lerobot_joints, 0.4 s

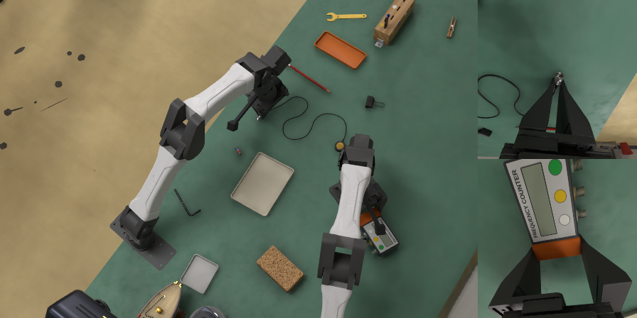R joints 28 60 40 85 96 -40, 474 -137 14, -4 -14 -99, -93 37 -1, 62. L joints 3 53 52 66 89 -8, 537 277 13, 16 -3 -99, 18 98 0, 10. Camera 13 -340 1568, 22 34 -91, 64 -75 -12
{"right_j1.pos": 27.6, "right_j2.pos": 60.2, "right_j3.pos": 40.5, "right_j4.pos": 85.3, "right_j5.pos": 96.2, "right_j6.pos": -40.2, "right_grip.pos": 82, "left_j1.pos": 3.0, "left_j2.pos": 52.9, "left_j3.pos": 51.6, "left_j4.pos": 66.5, "left_j5.pos": 88.8, "left_j6.pos": -7.5, "left_grip.pos": 14}

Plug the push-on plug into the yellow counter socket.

{"right_j1.pos": 27.6, "right_j2.pos": 60.7, "right_j3.pos": 34.1, "right_j4.pos": 90.1, "right_j5.pos": 96.2, "right_j6.pos": -40.2, "right_grip.pos": 69, "left_j1.pos": 3.1, "left_j2.pos": 53.0, "left_j3.pos": 44.0, "left_j4.pos": 72.4, "left_j5.pos": 88.8, "left_j6.pos": -7.2, "left_grip.pos": 0}
